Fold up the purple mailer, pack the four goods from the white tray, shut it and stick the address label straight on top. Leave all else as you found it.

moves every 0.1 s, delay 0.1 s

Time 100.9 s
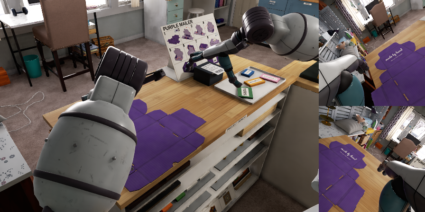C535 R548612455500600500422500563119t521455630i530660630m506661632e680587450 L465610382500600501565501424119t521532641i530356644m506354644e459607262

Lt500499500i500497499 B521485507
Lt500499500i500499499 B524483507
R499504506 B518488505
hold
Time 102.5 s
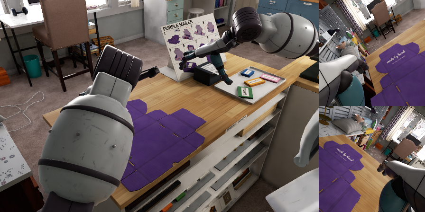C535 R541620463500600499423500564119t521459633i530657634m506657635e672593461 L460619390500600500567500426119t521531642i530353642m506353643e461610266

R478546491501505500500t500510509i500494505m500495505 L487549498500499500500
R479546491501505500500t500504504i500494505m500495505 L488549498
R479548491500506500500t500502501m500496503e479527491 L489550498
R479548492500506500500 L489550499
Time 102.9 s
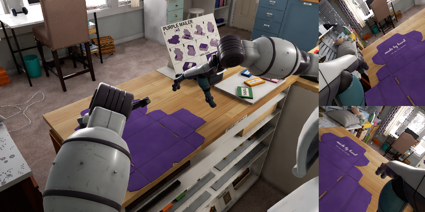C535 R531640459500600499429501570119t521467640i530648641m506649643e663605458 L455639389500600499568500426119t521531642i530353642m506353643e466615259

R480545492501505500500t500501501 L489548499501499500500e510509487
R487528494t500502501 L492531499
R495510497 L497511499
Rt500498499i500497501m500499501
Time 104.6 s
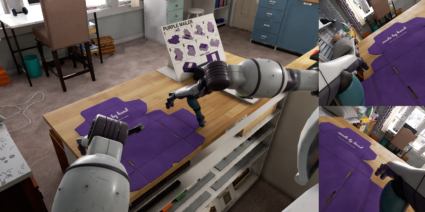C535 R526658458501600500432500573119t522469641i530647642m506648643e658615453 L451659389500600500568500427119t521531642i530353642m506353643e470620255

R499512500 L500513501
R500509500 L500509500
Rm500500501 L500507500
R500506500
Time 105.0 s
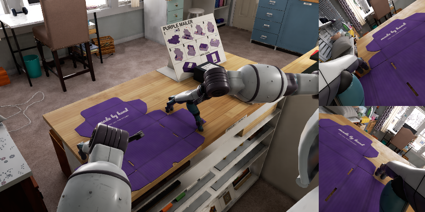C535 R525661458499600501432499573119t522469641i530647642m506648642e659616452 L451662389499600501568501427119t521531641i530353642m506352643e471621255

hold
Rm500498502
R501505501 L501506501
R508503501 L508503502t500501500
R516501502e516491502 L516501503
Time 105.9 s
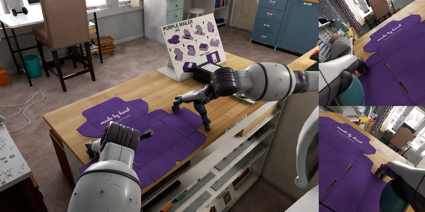C535 R536661459499600501432499573119t522469641i530647642m506648643e671610452 L461662391499600500568501426119t520532641i530353642m505351644e474624257

R531501504m499496501 L530502505t502499500m501503501
R529501503499501499500 L528502504
R526502503 L525502504
R521502502 L521502503
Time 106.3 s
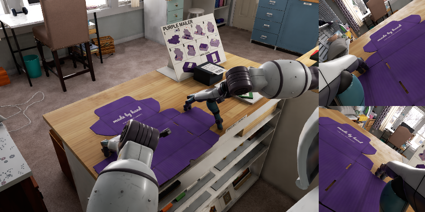C535 R548661460500600501433499574119t522469641i530647642m505646644e683604451 L473662393500600501567501426119t521531641i530353642m506353644e477629260

R512501501 L513502502
R504499500m500498501 L505499501e498498503
R500485500 L501485500m501502500
R500471500 L500471500t502501500
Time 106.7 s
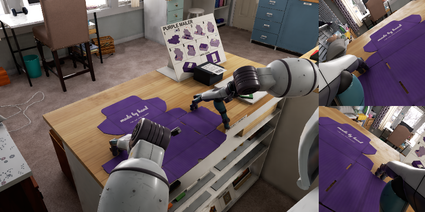C535 R553660461500600500433500574119t522469641i530647642m505646644e686602451 L477661394500600500567500426119t521531641i530353642m506354644e477629262

R500476500m500501499 L500477500t500501500m500499499
R501492500m500502499 L501493500t499500500m499498499
hold
hold
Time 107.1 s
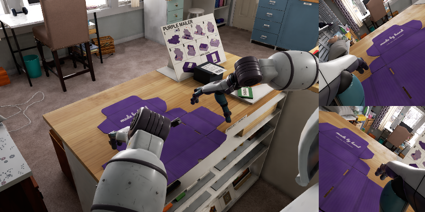C535 R553653461500600500433500574119t521469641i530647642m505646644e686600453 L477654394500600500567500426119t522531641i530353642m506353643e475628264

R490489487502500502500t500502501i500498501m500499501e492503503 L495488501499497496500t500498501i500501501m500501501
R481480472504500504500t500505503i500495504m500495504e482510503 L491478502499493491500t500495504i500504504m500504504
R474483461505500505500t500508505i500492506m500492506 L487480504500490487500t500491505i500508506m500508506
R471493456506500505500t500510507i500490507m500490507 L485491504499489486500t500490506i500510507m500510507
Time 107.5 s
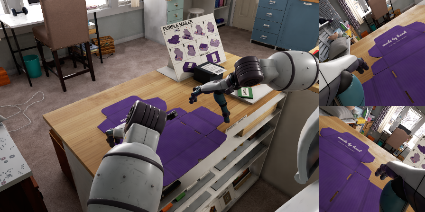C535 R549648456497600503433496574119t521471643i530645644m505645645e683601453 L476649394506600500571495430119t521529643i530354643m506354645e474627266

R469498453507499505500t500508505i500494504m500495503 L485496504499488485500i500507504m500505503
R468497453507499505500i500494503m500495503e459535490 L486494505499488485500t500496503i500506504m500505503
R469497453506500506500t500503501i500496502e457533488 L486494504499488486500t500497501i500502501m500501500
R469497454506500506500t500504501i500497501m500499500e455533485 L485494504499488486500t500498500i500507503m500506503
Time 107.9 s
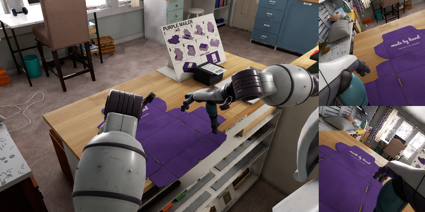C535 R534645434488598513434482572119t521482649i530635651m505635652e663619448 L470645396531595503580476445119t521519649i530364651m506364651e474628273

R469498453507499505500t500499500m500499501e454533482 L485496503499488486500t500499501i500502501m500501501
R469499454507499505500t500499499m500499500e454530480 L485495503499489486500t500499500i500502501m500499500
R471507458506500505500t500504501i500497501m500497501e460527478 L486495504500489486500t500493502i500504501m500501500
R475516465504500504500t501500500i500502499m501500500e469523479 L486496504499488486500t500499500i500499499m500501500
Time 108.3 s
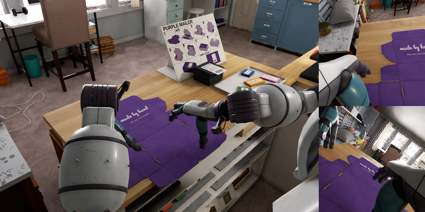C535 R521644415479595522435469570119t521483650i530632651m505634653e644632440 L465642398549587508581458459119t521516650i530369653m506365652e475630278

R485513479t500502501i500501500m500499500 L486495504499488486500t500502500
Rt500505502i500498501m500498501 L487495504499488486500e494494505
Rt500509502i500495502m500497501 L487495503499488486500i500499500e489488499
Rt500497499i500502499m500501500 L487496502499488486500e492491501
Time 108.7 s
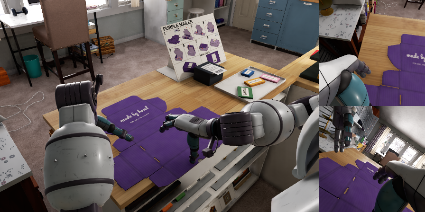C535 R515648407477594525436466569119t522488651i530631652m506631653e639636436 L459639400564574518576440474119t521517650i530367652m506367652e473628281

Ri500503499 L486496503500488486500e492491499
R499500500 L487496503500488486500e492491499
L487496503499488486500e496496503
L487497503499488485500e500500506
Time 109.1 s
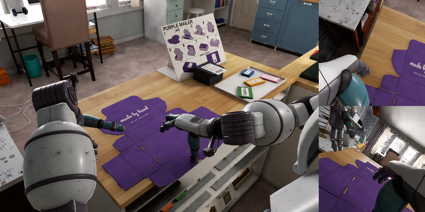C535 R515648407477594525436466569119t521484650i530633651m506633653e639636436 L454637402574560530565425487119t521517650i530367652m506367652e470625282

L487496503500489485500e495494500
L488495503500489486500e493492497
L488496502499488486500
L488496502499488486500
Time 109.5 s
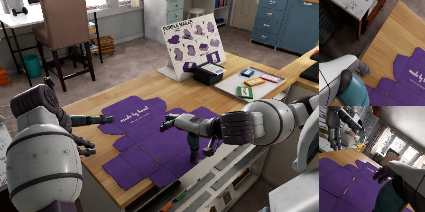C535 R515648407477594525436466569119t522483650i530633651m506633653e639636436 L450635404579545541551414497119t521517650i530367652m506367652e469623282

L488496503499488486500
L488497504499488485500
L490498505500488485500
L491500508500489485500
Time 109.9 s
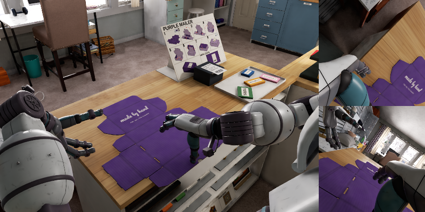C535 R515648407477594525436466569119t522483650i530633651m506633653e639636436 L444632406578526557527404506119t521517650i530367652m506367652e471626285

L494507516501491486500
L497515526503492486500
L502524536505495488500
L506527539506498492500
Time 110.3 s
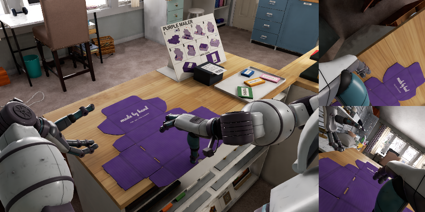C535 R515648407477594525436466569119t522483650i530633651m506633653e639636436 L441634413574510567508401506119t521517650i530367652m506367652e473628291

L506518527505500496500
hold
Lm500497500
Lm500496500
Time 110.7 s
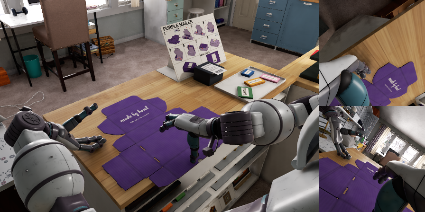C535 R515648408477594525436466569119t522483650i530633651m506633653e639636436 L443641424574500568500400500119t521517650i530367652m506369653e477631300

R499502500501500501500
R498507500504500503500 L499503501m499495499
R497513498506501505500 L499503502
R498513497506501505500 L500503502m500494498
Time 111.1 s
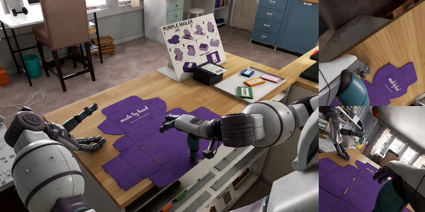C535 R515650407474592528437462568119t522483650i530633651m506633653e641637435 L443641424573500568500400500119t521517650i530367652m505370654e477631300

R499510498505500505500 Lm501493498
R500511499504500504500
R501511499504500504500 L502503503m502492498
R501507500t502500500 L514503513
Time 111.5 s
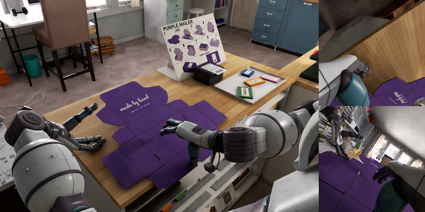C535 R514654406469589534440454565119t520483650i530633651m506633653e644639432 L443641424573501568500400501119t521517650i530367652m505370654e477631301

L527503525m502491497
Rt502500501 L534503531m501491497
R499501502 L535503532
L535503531m500491498
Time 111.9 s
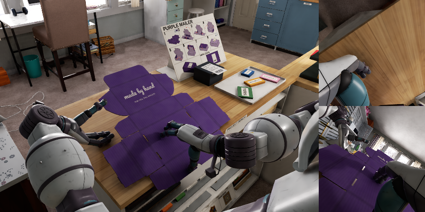C535 R515655406468588535441452565119t522483650i530633651m506633653e644639432 L453641434573501568501400501119t521517650i530367652m507368653e481633307

R499502502500500500500t501501500 L533504529m500491498
R497502504495500496500t501500499e495496504 L521504519
R495502505490500491500e489495506 Lm499491497
R494501506488500489500e486495506 L501501501m499490497
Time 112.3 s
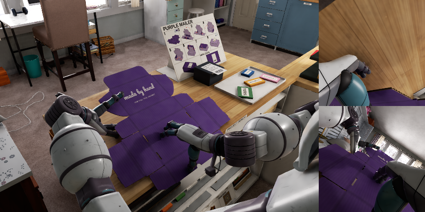C535 R515655406472591531439458567119t522483650i530633651m506633653e642638434 L464641443573501568501400501119t521517650i530367652m507368653e484635311

R494501506488500489500e485496506 L500500499
R495501506488500489500t501502501e485496505 L500498498
R495500506488500490500e485496504 L500497498
R497501504489500491500t500501501e487496503 Lm499494499
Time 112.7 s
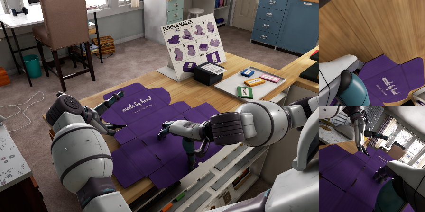C535 R513656408488598513433482572119t522483650i530633651m506633653e635636436 L464640443573500568500400500119t521517650i530367652m506363652e484635311

R498504501490500491500t499500500 L500500498m499498500
R498506501491500491500 Li500501500m499500500
R498507501491500492500t499498498i500502499m500501499 Lm499501500
R500508499t499493496i500505497m501504497 Lm499502500
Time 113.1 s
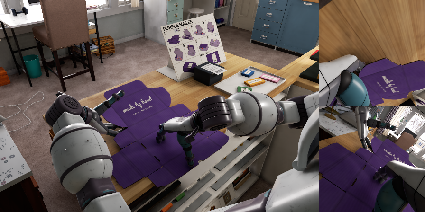C535 R513657408500600500432500574119t522483650i530633651m505635652e631635436 L464639443573500568500400500119t521517650i530366652m506361652e485635311

R502508495t500490495i500508495m501508495 Lm499503500
R503509493t498493496i500508495m501509494 Lm500504501
R503509493i500505497m502508496 Li501502500m500504501
R502512494503499503500t499499499m502505498 Lm500505502
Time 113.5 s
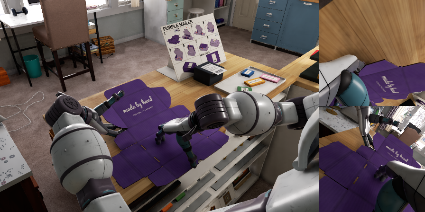C535 R514659407502600498433503574119t520474645i530642646m504644645e631637435 L464640443573500568500400500119t521517650i530367652m506362652e485635311

R501514496507499506500t502499499 L501499500500501501500i500501501
R501511498505499505500m502499501 L506494496503504505500m500506501
Rm502497502 L512487491507506510500
Ri501498501m501500500 L515486488508508513500m499505501
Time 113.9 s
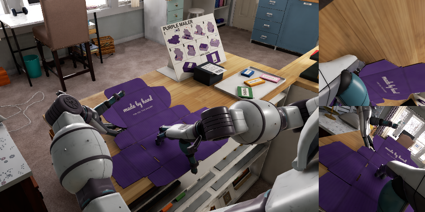C535 R514662406494600507433491574119t522473644i529644645m505649643e635638433 L465638442576502565506400496119t521517650i530367652m506365653e484636308

Rt500505502i500496501m501498500 L516487487509508513500
Rt500508504i500494503m500496501 L516488486510508512500m498504501
Rt500509504i500493503 L517491484510508511500i500501500
Rt500511505i500492504m500495502 L517492483510508511500
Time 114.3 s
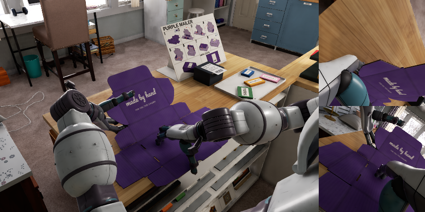C535 R514662406494600506433491574119t522473644i529643645m505648643e635638433 L472633436582509557524405481119t521517650i530368652m507367653e485638300

L517494482511508511500
R500504500t500510504i501493503 L517496480512507511500
Rt500509503i501494502 L518498479512506510500i500499500
Rt500507503i501495502m500498501 L518500478512506509500m497504500
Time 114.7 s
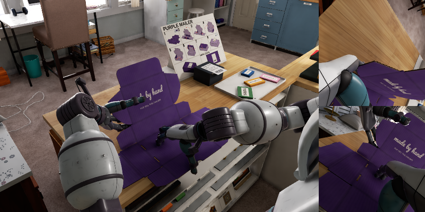C535 R514662406494600506433492573119t521474645i529642646m505647643e635638433 L479630428585515550538415462119t521517650i530368652m507367653e488641290

L517501477513506509500
Rt500506502 L517505477514505508500
Rt500505502i500496502 L517508477514504507500
L516510477515503507500m498502501
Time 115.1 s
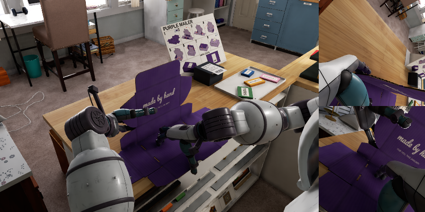C535 R514662406494600506433491573119t522475645i529642646m505647643e636638433 L487631418586518547546431443119t521517650i530367652m505368653e495647277

Rt500504502 L515512478515503507500m498501501
Ri501497501m501499500 L514514479515504507500
Rt500504501 L511515483514504508500m499501500
L500510500510503511500
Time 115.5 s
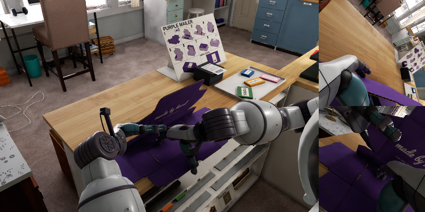C535 R514662406494600506433491573119t521474645i529642646m505647643e636638433 L493635409586519547550452428119t521517650i530367652m505367653e507652264

L488504517506502514500
Rt500504502i500495502m500498501 L485507518506502515500
Rt500505502 L489516510508501515500m500500501
Rm500498501 L494519502509501514500
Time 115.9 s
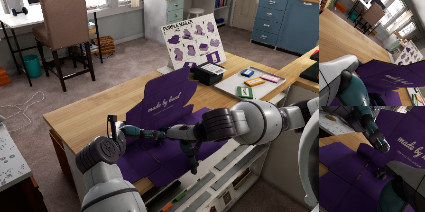C535 R514662406494600506433491573119t521474644i529642646m506647643e635638433 L489639414582531547555473421119t521517650i530367652m504368653e506652268

Rt500507503 L495518500510500514500m501499500
L495519501511500515500m501499499
L496520501511500515500i500500499
L496519501511500514500
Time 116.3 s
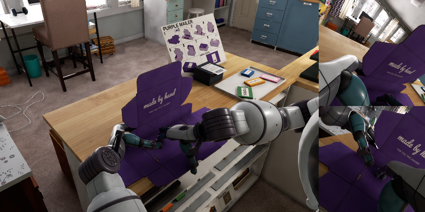C535 R514662406494600506433491573119t521475645i529642646m506647643e635638433 L486647414575541552558498418119t521517650i530367652m505367653e511654266

L496518502512500512500
L497516502514500511500i500499500
L498514503514500510500
L499509502509500506500
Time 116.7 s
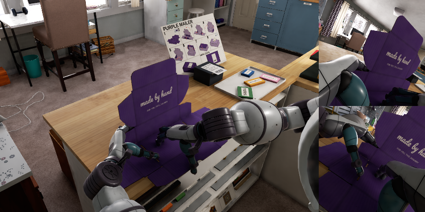C535 R514662406494600506433492573119t521475645i529642646m506647643e635638433 L485654415567544560555524420119t521517650i530366651m506367653e519658266

hold
L500503500500500501500t494500499i500502501
Lt493500499
Lt492500499i500503501
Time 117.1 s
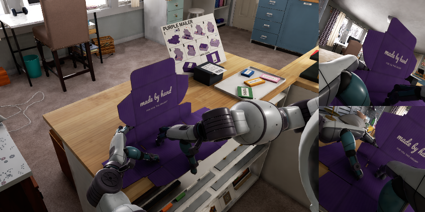C535 R514662406494600506433492573119t521475645i529642646m506647643e635638433 L485655415565543562555529422119t527517650i530365651m506367653e520658266

Lt491500499
R500503500500500499500 Lt490500499i499503501
R503498496505501503500e503500500 L501502502501501501500t492501500
R506493491510502508500e507502498 L503502502502502501500t495497501i500503501m500501500
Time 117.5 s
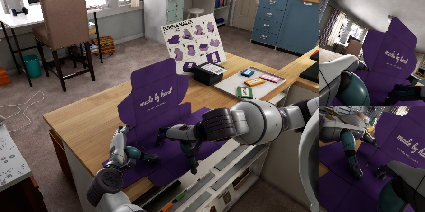C535 R514662405494600508433490573119t521476646i529641646m506646644e636638433 L485655415565543562555529422119t526517650i530366651m506367653e520658267

R507489488512502511500t500502501 L505502502502503502500t495494501i500504501m500502500
R507488487513501512500t500502501i500498501 L505502502502503502500t496495500i500503501m500501500
R507488487514501512500t500509502i500494502m500497501 Lm500501501
R506490487514502512500t500494498i501503499m500501501e506505493 L502502501501501501500t495499501
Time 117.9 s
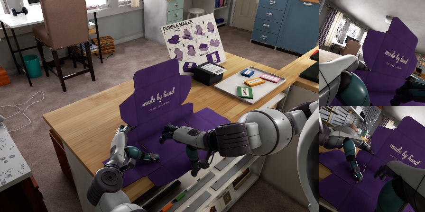C535 R516657401478594525438467571119t521482648i529637648m506645644e640641430 L486655416567543561552531420119t526513651i530369652m506368653e520658268

R505494488514501511500t500495499i501502501m500498503e505505494 Lt495497501i500503501
R504497489514500511500t500496500m500495505e506505494 L501502501m500501500
R504499490514500512500t500502502i500497502m500491506e507505494 Lt495499500i500502501
R504498491514500512500t500504502i500494503m500495503e506504494 Lt495498501i500505502m500506501
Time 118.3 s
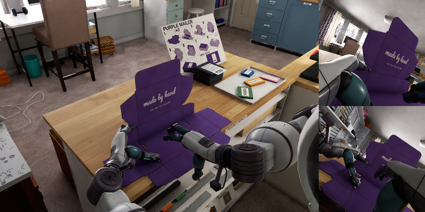C535 R518654397463582543446443563119t521479648i530638649m506641649e642643428 L486655416567543560551531420119t526513651i530370652m506369654e520658268

R504499490514500512500t501504502m500495503e505504494 Lt495495502i500506503
R503499491514500512500t500505501i500497501m500498500 Lt495496502i500505502
R500499494512500510500t500513503i500492502m500495501 Lt496497501i500503501m500501500
R496499499510500508500t500499500i500500501m500498501 Lt496499500
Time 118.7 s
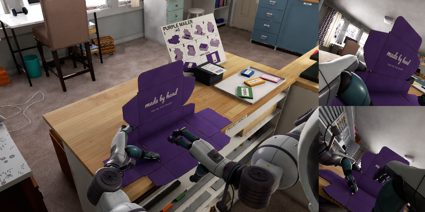C535 R519652394451565558458424549119t521485650i530632652m506635651e644644425 L486655416567543561551532420116t526511653i530373654m506375655e520658268

R491499507506500505500t500499499i500501500m500500501 Lm500499500
R489498513t500506501i500495501m500497501e495494508
R493490510t500497499i500500499m500501500e495494509
R497481503t500501501i500498501m500499500e496496506 Lt496500500
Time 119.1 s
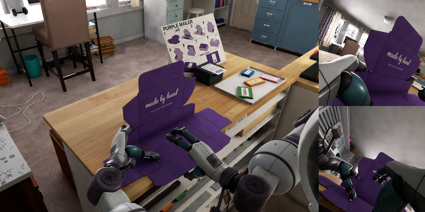C535 R515651397447557563463418544119t521489651i530627653m506632653e642643427 L486655416567543560551532420116t526510653i530373654m506374655e520658268

R498477502t501496500i500505499m500502501e495497505 Li500501500
R496476504t501497500m500501500e494495506
R494478507e493495507
R491478510e492494508
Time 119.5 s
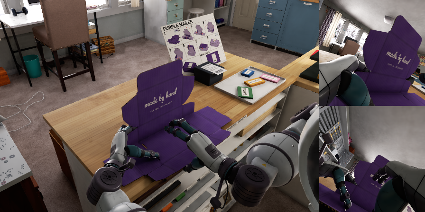C535 R514642399447557563463418544119t521479649i530632652m506633653e639641430 L486655416567543560551531420115t527509654i530373654m506374655e520658268

R489481512t501504501e492494508
R488483514t501505502e492493509
R487486516t501506502e492493509
R487490516t501508503e493493509 L502502500499500500500i500500501
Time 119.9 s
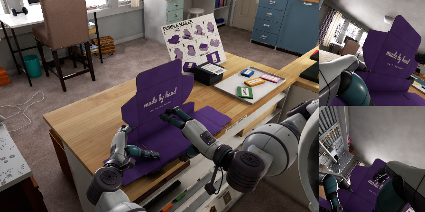C535 R510635403447557562463418544119t521478648i530632652m506634653e636639432 L486655416567543560552531420115t527509654i530373654m506374655e520658268

R491494511t502510503e496495505 L504498501495500496500
Rt502511504e499498502 L506494501490499492500
Rt503511503 L507491501487499490500
Rt503508503 L507489501486499489500
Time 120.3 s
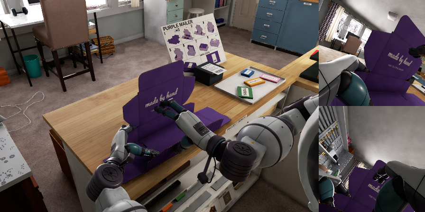C535 R506631408447558562462418544119t520481649i530632652m506634653e634637435 L487653417570543557554522419117t522510653i530371654m506374655e517656267

Rt503506502 L506488501486498489500t500503499i500501500m500497500
L505490500486498490500t500506498i500497499m500494499
Rt502503501 L506490500486499490500t500506497i500494497m500493498
Rt502502500 L506489501486499489500t500504498
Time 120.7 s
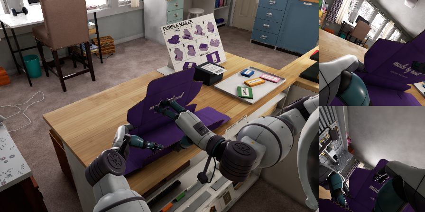C535 R506631407447558562463418544119t522487651i530632652m506634653e634637435 L490648417576542550557493418119t522514652i530369653m506367653e508653267

Rt501501500 L505490502486498489500i501497498e487495511
R499502502t501501500 L504491503486497490500i500499500m501502500
R495501507t500501500 L503493505486496492500i500501501m501504501
R490500512t501500500 L502494505487495493500t500503498i500499499m500502499
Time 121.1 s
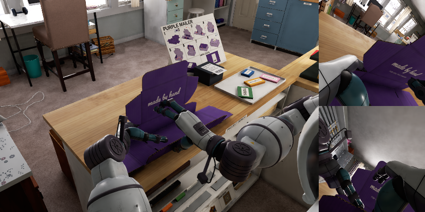C535 R506631408447558562463418544119t523486651i530632652m506634653e634637435 L492644418581539545557467425119t522517650i530365651m506362652e502650272

R488502514t500499500 L506498501493497497500t500506496i500494496m500499497
R488505515e497495506 L511501496501499501500t500509495i500489493m499495494
R489507514t499501500e498494506 L514503492505500503500t503511494i500487491m499494493
R490507513e498496505 L514503492506501504500t505512494i500487489m499492492
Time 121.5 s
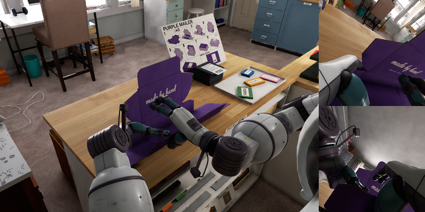C535 R501632414447558562463418544119t522483650i530632652m506634653e632635437 L495644418580539545559461429119t523524646i530357646m506358647e504651271

R493504509 L510506493508502505500t502515492i500490490m500490490
Rt501501501 L507511493510503506500t491518490i500494493m500492492
L506513493512503507500t482523487i500499499m500495495
R498498505 L506515492513503509500t479521489i500498498m499495496
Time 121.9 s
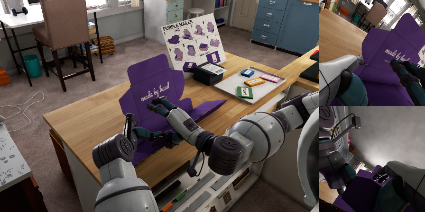C535 R500634415447557562462418543119t521480649i530632652m506634653e633635437 L496644416579538548559472424119t541517648i530344634m506346635e507652267

R508495500t501507502 L506517491514504510500t479513494i500502501m500500501
R519492495t501509503 L506518490514505510500t478505498i500506503m500504503
R526493491t500509503e518499501 L506515492511504509500t478500501i500510506m500507505
R528498489t499510503e519499500 Lt483498500i500509505m500506503
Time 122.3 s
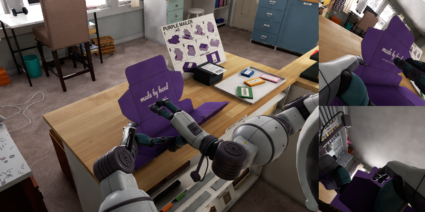C535 R505634412446556563464417542119t524478648i530632652m506634653e637636436 L497649414578538550558487420119t536513650i529348636m506346636e512654262

R529504487t498511503e521502498 L500504497505500504500t489497501i500508504
R529508486t497510503e521504496 L496505497504498503500t492495501i500506503m500503501
R519506491 L495503497503497502500t496494501i500505503m500503502
Rt499497499 L494502498503496502500t498493501i500505503
